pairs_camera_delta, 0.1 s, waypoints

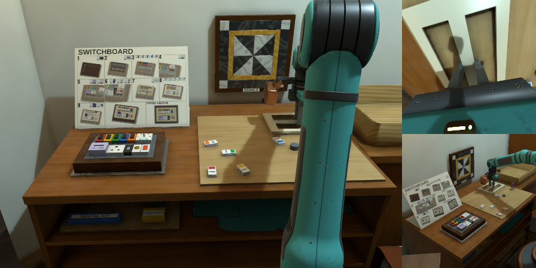R 356 -53 1213, 1 89 45, 3 45 -89, 27. Camera 1318, -1 -89 -46

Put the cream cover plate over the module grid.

position x=-29 y=-32 z=-27 rotation rx=+0.2 ry=+0.6 rz=+0.5 grip=-27
